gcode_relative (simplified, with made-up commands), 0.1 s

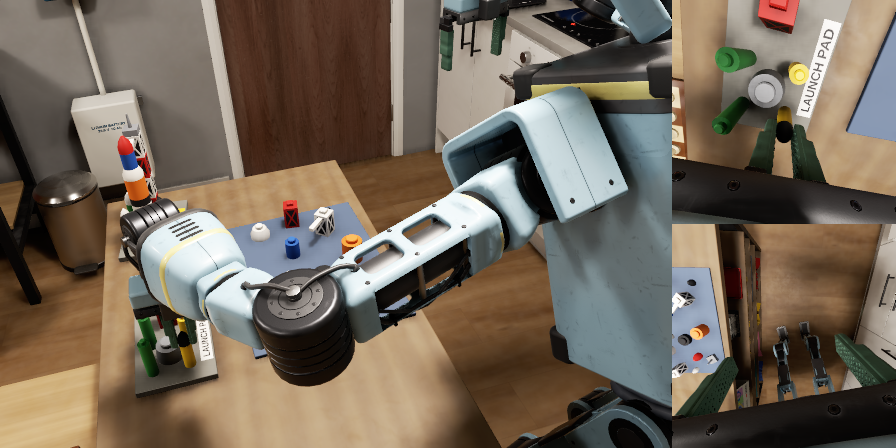R 432 2 344, 0 0 -100, 0 -100 0, 110. L 331 662 76, -1 2 -100, -27 -96 -1, 18. Base. Camera -395 772 768, 71 -39 -58, -52 -85 -6

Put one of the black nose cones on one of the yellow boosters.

T2 G91 G1 X0.0 Y0.0 Z0.0 A0.0 B0.0 C0.0 S0.0
